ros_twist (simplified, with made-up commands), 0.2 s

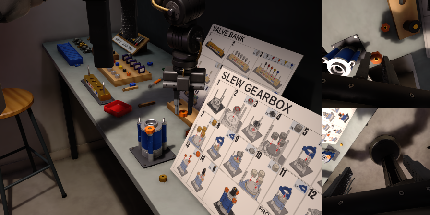R 366 -19 444, 0 0 -100, -25 -97 0, 110. L 517 400 120, -1 0 -100, 97 -25 -1, 25. Camera 385 -447 567, 7 89 -46, 100 -9 -1

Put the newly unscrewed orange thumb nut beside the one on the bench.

right_twist: {linear: {x: 0.000, y: 0.000, z: 0.000}, angular: {x: 0.00, y: 0.00, z: 0.00}}
right_gripper: {position: 0.110}
left_twist: {linear: {x: 0.029, y: 0.001, z: -0.189}, angular: {x: -0.02, y: -0.01, z: -2.01}}
left_gripper: {position: 0.000}
